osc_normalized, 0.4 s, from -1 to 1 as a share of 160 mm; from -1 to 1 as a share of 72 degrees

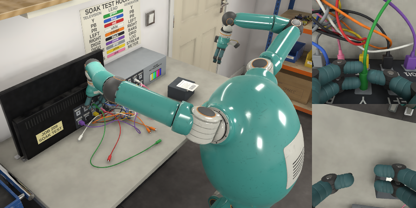R 342 -400 1052, 11 2 -99, -25 97 -1, 26, tips 0 -22 130, 12 21 131, -12 21 130. L 659 196 929, 10 -2 -99, 3 100 -2, 5, tips 0 12 128, 12 -9 130, -12 -11 129. Base. Camera -317 931 1785, 52 -63 -57, -77 -64 1

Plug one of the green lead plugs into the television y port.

[0.000, 0.000, 0.000, 0.000, 0.000, 0.000, 0.58, 0.000, 0.000, 0.000, 0.000, 0.000, 0.000, 0.000, 0.000, 0.000, -0.052, 0.001, 0.009, 0.000, 0.000, 0.000, 1.00, 0.000, 0.044, 0.028, 0.000, -0.044, 0.020, 0.000, -0.034, 0.020, 0.003, 0.000, -0.001]
